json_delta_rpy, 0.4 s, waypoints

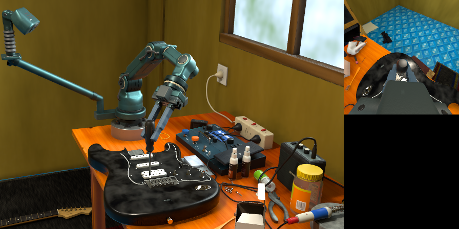R 457 -96 907, 36 -59 -72, -86 -52 0, 23. Camera 1474 -485 1359, -86 38 -34, 40 92 3

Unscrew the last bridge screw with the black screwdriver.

{"arm": {"position": {"x": 0.0, "y": 0.5, "z": -6.8}, "rotation": {"roll": -0.2, "pitch": -0.1, "yaw": 0.0}, "grip": 0.00}}
